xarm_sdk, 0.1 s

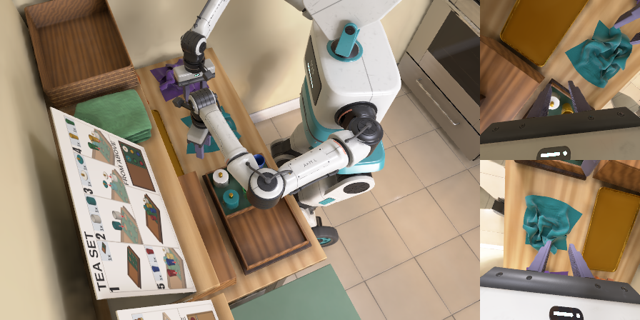R 512 -81 138, 6 10 -99, 93 37 9, 45. L 486 116 143, 5 -2 -100, -42 -91 0, 43. Base. Camera 435 778 1230, -5 -49 -87, -100 6 3
right.set_servo_cartesian([511.8, -81.0, 137.5, 175.0, -3.9, 111.9])
right.set_gripper_position(298)
left.set_servo_cartesian([486.0, 116.2, 143.3, -180.0, -2.9, -24.9])
left.set_gripper_position(288)
base.move(0.0, 0.0, 0.0)

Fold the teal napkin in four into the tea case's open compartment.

right.set_servo_cartesian([523.5, -87.6, 132.5, 176.6, -2.6, 103.3])
right.set_gripper_position(271)
left.set_servo_cartesian([498.3, 92.1, 136.3, -179.8, -2.4, -28.4])
left.set_gripper_position(269)
